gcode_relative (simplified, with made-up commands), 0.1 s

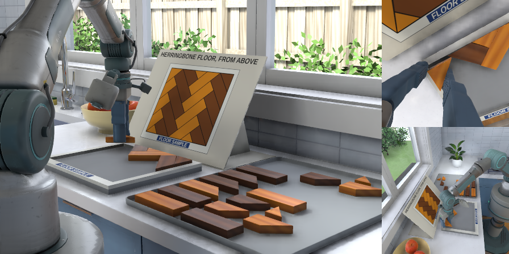R 427 545 49, -1 -1 -100, -53 -85 1, 38. Base. Camera -115 -853 379, 47 86 -20, 88 -48 -1

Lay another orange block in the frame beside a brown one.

G91 G1 X0.2 Y0.0 Z-5.1 A-0.1 B-0.2 C0.0 S34.6
